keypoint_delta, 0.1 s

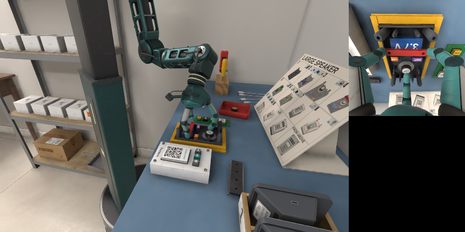R 86 341 543, 14 99 -3, 68 -7 73, 88, tips 0 -59 152, 49 28 153, -37 21 152. Base. Camera 1239, 0 48 88, 100 0 0

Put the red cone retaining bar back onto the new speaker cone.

R507488498509499509492500492t500506500i492495500m496503500 B500500500
